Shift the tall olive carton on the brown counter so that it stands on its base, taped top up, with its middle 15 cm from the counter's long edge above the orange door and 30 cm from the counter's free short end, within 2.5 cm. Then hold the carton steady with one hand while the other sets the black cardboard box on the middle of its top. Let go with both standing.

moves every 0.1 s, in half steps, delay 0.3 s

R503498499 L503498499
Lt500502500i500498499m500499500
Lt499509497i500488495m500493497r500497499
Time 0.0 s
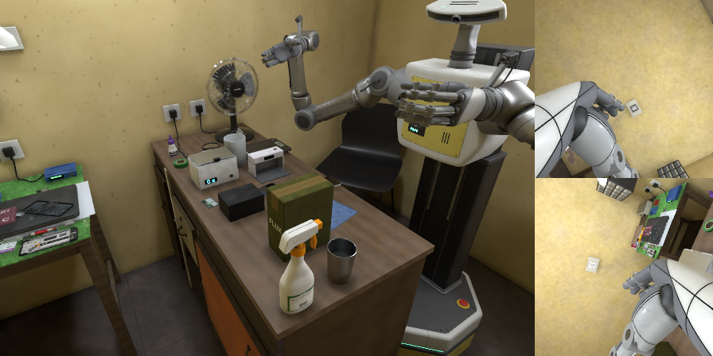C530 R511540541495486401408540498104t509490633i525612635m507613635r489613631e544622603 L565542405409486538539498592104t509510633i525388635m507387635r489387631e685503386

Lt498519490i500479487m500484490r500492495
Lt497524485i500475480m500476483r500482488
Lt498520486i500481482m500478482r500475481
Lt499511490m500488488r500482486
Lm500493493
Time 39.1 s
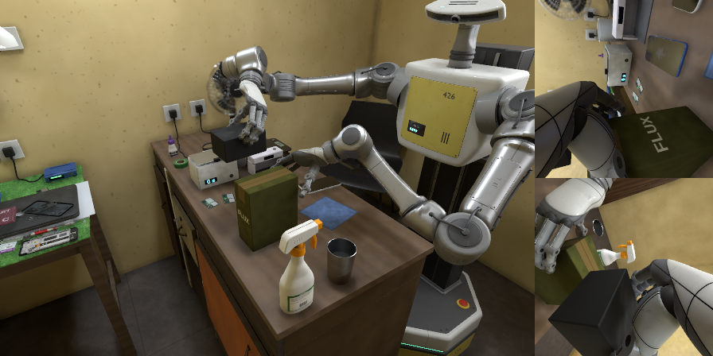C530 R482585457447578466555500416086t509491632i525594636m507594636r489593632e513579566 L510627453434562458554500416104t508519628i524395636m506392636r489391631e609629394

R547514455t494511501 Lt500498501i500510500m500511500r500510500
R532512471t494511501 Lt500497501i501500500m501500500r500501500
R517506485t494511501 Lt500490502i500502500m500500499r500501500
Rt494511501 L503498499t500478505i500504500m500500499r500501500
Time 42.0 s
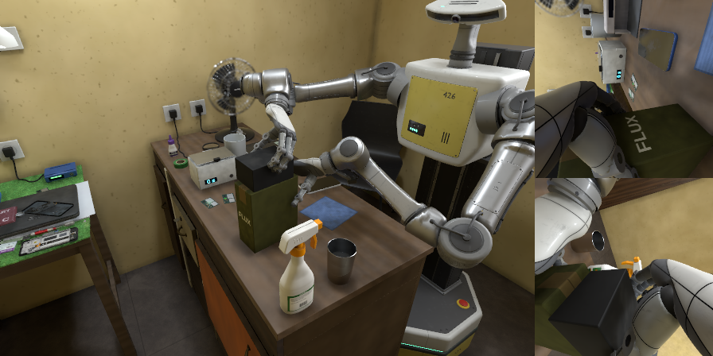C530 R497597441448577464558500418090t509489632i525595636m507595636r489595632e512584557 L508630452433560457554500416082t509505634i525407636m506406636r489407632e610630394

R500496500t500499500i500502500m500502500r500502500 Lt495487501i500509499r500502500
R503494499t500497499i500507500m500507499r500508500 Lt498495501i500504500m500502500r500501500
R503494499t500496498i499512500m500515499r500515499 Lt500501500i500500501m500499500r500499500
R504488501t499493496i500516498m500517498r500515499 Li500499500
R506482502t499493495i500514496m500515497r500515497 Li500499500m500499500r500499500
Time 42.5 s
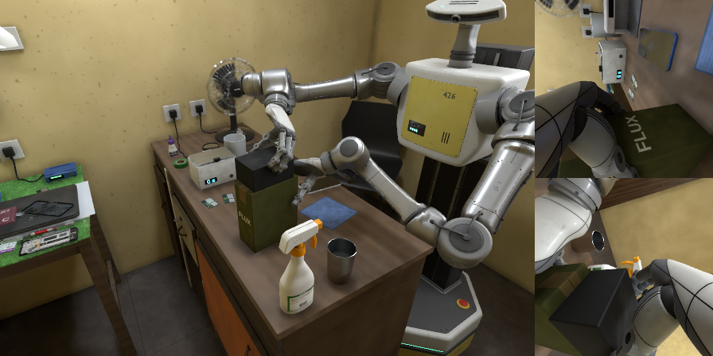C530 R497596441448577464558500418095t508487632i525598636m507598636r489597632e512584557 L508630452433560457554500416082t510504634i525407636m506406636r489407632e610630394

R509470508t499491496i500511494m500511495r500512495 Lt500498501m500499500r500499500
R512460515t499489496i500511493m500510494r500510494 Lt500499500i500498500m500498500r500498500
R518446531i500509494m500508495r500509494 L504498501t500504498i500492500m500492500r500493500
R525434548t499496498 Lt499510495i500485499m500486499r500487500
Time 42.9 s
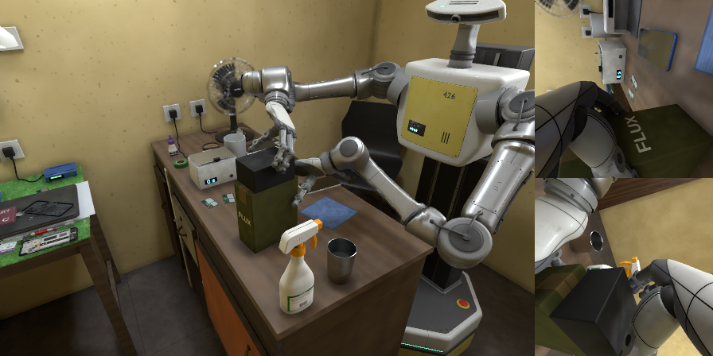C530 R497594442448577464558500418104t508480628i525616633m507617633r489616630e512582558 L508631452433561457554500416088t509509633i525404636m506405636r489405632e610630394

R530430566t500497498 L511496505t499513493i500483497m500483498r500482499
R534434576t500499499 L519496511t499506496i500490497r500486498
R534444578t500502501 L532496517t500500499i500496499
R532454574t500503501 L544492520t500497502r500498499
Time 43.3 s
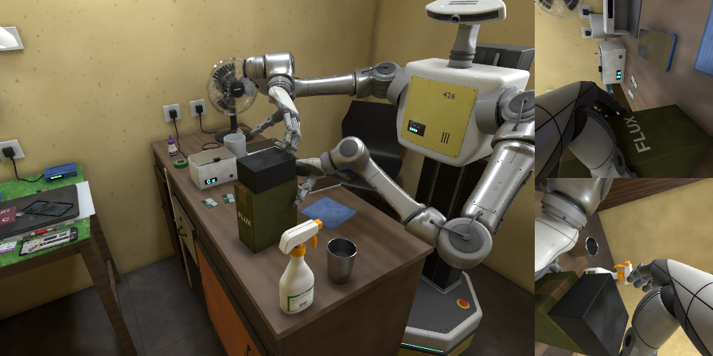C530 R501582449448577463558500418104t507473626i525626627m507626628r489626623e512576565 L509631452433561457554500416104t508515630i525392636m506394636r489395632e610630394

R525466560t500503501 L561484524503500495500t500497502
R517476540 L574476526507500490500t500497502
R510488521 L575472521509500487500t500497502
L568470514509500487500t500497502
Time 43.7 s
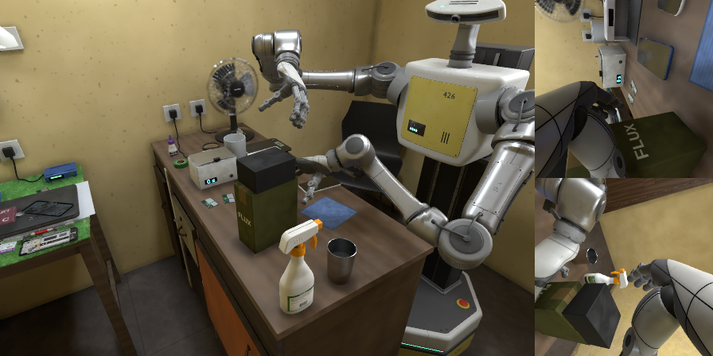C530 R507572465448577463558500418104t507474626i525626626m507626627r489627623e515570577 L516629456433561457553500416104t508518629i525385634m506385634r489384630e612632395

L552474508506500487500
L537482506t500498501
L521490502501498496500
hold
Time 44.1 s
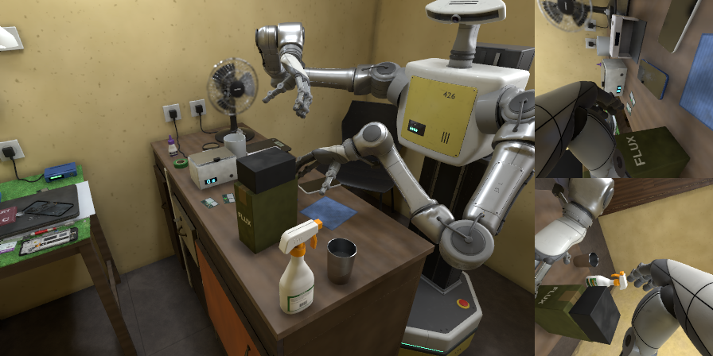C530 R509570469448577463558500418104t507476626i525626626m507626627r489627623e516570580 L529625460438568461553500415104t508515631i525385634m506385634r489384630e612632394

L503496499501500498500
hold
hold
hold
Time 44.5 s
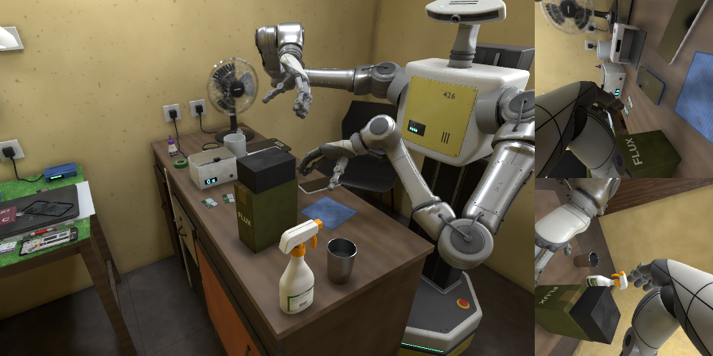C530 R508570469448577464558500418104t507476626i525626626m507626627r489627623e516570580 L534623461441571462554499416104t508513632i525385634m506385634r489384630e611631394

hold
L504498498
L507498497
hold
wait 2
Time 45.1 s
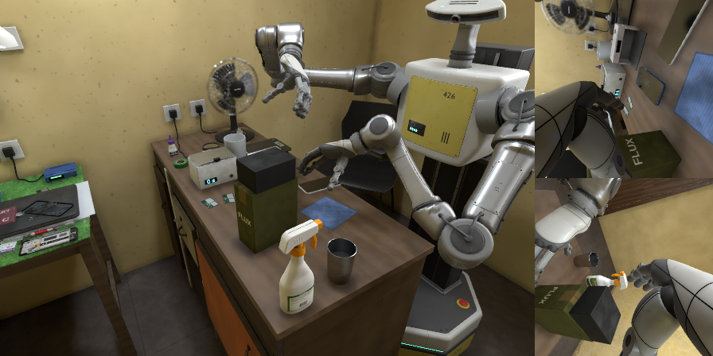C530 R508570469448577464558500418104t507476626i525626626m507626627r489627623e516570580 L534623460441571462553499415104t508513632i525385634m506385634r489384630e611631394

hold
hold
hold
hold
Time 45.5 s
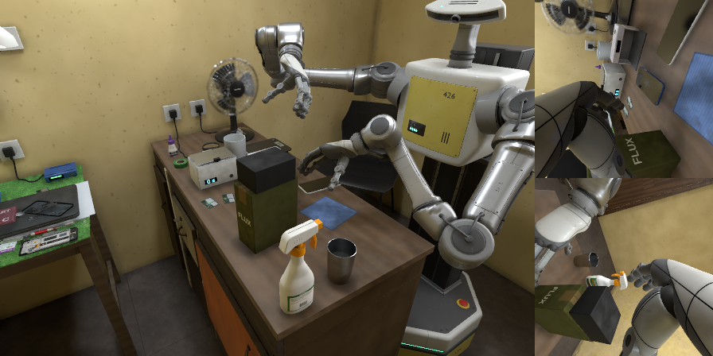C530 R508570469448577464558500418104t507476626i525626626m507626627r489627623e516570580 L534623460441571462553499415104t508513632i525385634m506385634r489384630e611631394

hold
hold
hold
hold
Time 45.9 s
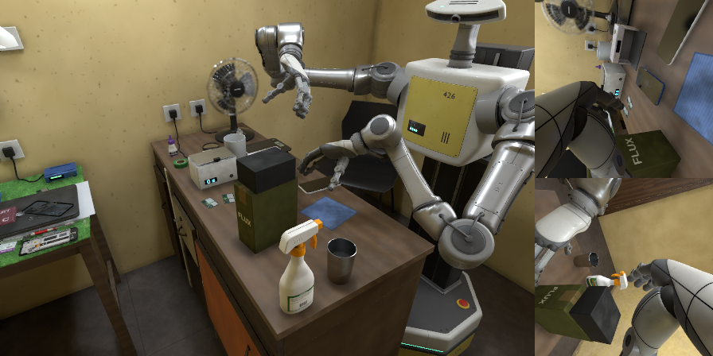C530 R508570469448577464558500418104t507476626i525626626m507626627r489627623e516570580 L534623460441571462553499415104t508513632i525385634m506385634r489384630e611631394

done
